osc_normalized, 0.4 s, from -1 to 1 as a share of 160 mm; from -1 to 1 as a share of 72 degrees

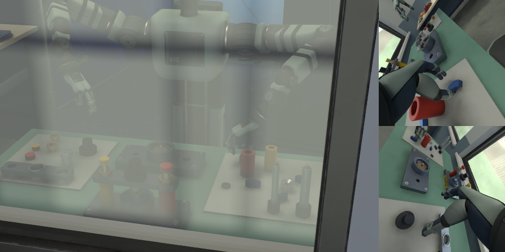R 449 -252 174, 0 0 -100, 59 80 0, 81, tips 13 -11 103, 20 89 104, 5 90 105, -8 34 55. L 392 248 46, 1 0 -100, -27 96 0, 35, tips 13 -16 104, 20 -63 105, 5 -63 105, -8 -34 55. Base. Camera 1944 450 844, -88 -21 -42, -23 97 -1

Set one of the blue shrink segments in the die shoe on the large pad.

[0.000, 0.000, 0.000, 0.000, 0.000, 0.000, -1.00, 0.000, 0.000, 0.000, 0.000, 0.000, 0.000, 0.000, 0.000, 0.000, 0.000, 0.000, 0.000, 0.001, 0.000, -0.109, 0.000, 0.001, -0.008, 0.45, 0.001, -0.019, 0.000, 0.000, 0.029, 0.000, 0.000, 0.029, 0.000, 0.000, 0.000, 0.000, 0.000, 0.000, 0.000]
